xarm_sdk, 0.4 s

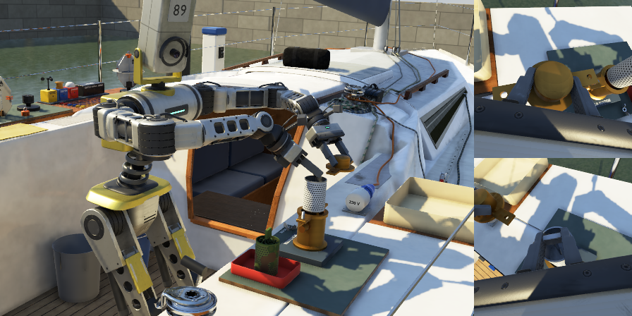R 566 9 1035, 60 52 -61, 66 -75 0, 25. L 566 210 1018, 70 -29 -65, -38 -92 0, 54. Base. Camera 1106 -1401 1485, -47 84 -27, 87 50 5
right.set_servo_cartesian([566.2, 8.8, 1035.4, 179.6, -52.7, 41.5])
right.set_gripper_position(194)
left.set_servo_cartesian([565.5, 210.2, 1018.3, -179.9, -49.5, -22.4])
left.set_gripper_position(414)
base.move(0.0, 0.0, 0.0)

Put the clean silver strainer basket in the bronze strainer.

right.set_servo_cartesian([564.8, 7.9, 1012.8, 179.1, -52.3, 41.9])
right.set_gripper_position(9)
left.set_servo_cartesian([564.9, 210.2, 1020.0, -179.9, -49.7, -22.4])
left.set_gripper_position(333)
base.move(0.0, 0.1, 0.0)
